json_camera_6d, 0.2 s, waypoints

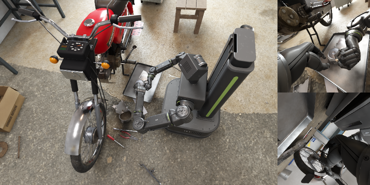R 42 -34 1625, -85 51 -14, 52 73 -45, 0, tips 15 31 90, 16 44 91, 6 38 54, -8 35 49, -18 35 44. L 16 -44 1579, 24 27 93, 53 76 -36, 9, tips 13 -24 105, 13 -55 105, 6 -37 62, -8 -34 56, -18 -32 50. Base. Camera 1551, -7 -47 -88
{"right": {"position": [0.042, -0.034, 1.625], "rotation": [0.124, 0.453, 0.883, 0.519, 0.729, -0.447], "gripper": 0.000, "thumb": [0.015, 0.031, 0.090], "index": [0.016, 0.044, 0.091], "middle": [0.006, 0.038, 0.054], "ring": [-0.008, 0.035, 0.049], "little": [-0.018, 0.035, 0.044]}, "left": {"position": [0.016, -0.044, 1.579], "rotation": [0.810, -0.585, -0.040, 0.534, 0.764, -0.363], "gripper": 0.009, "thumb": [0.013, -0.024, 0.105], "index": [0.013, -0.055, 0.105], "middle": [0.006, -0.037, 0.062], "ring": [-0.008, -0.034, 0.056], "little": [-0.018, -0.032, 0.050]}, "base": [0.000, 0.000, 0.000]}

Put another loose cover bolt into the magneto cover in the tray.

{"right": {"position": [0.042, -0.032, 1.623], "rotation": [0.112, 0.451, 0.886, 0.526, 0.729, -0.438], "gripper": 0.000, "thumb": [0.015, 0.035, 0.089], "index": [0.017, 0.041, 0.090], "middle": [0.006, 0.038, 0.054], "ring": [-0.008, 0.035, 0.049], "little": [-0.018, 0.035, 0.044]}, "left": {"position": [0.037, -0.049, 1.589], "rotation": [0.808, -0.587, -0.040, 0.536, 0.762, -0.364], "gripper": 0.009, "thumb": [0.013, -0.024, 0.105], "index": [0.012, -0.054, 0.105], "middle": [0.005, -0.037, 0.062], "ring": [-0.008, -0.034, 0.056], "little": [-0.017, -0.032, 0.049]}, "base": [0.000, 0.000, 0.000]}
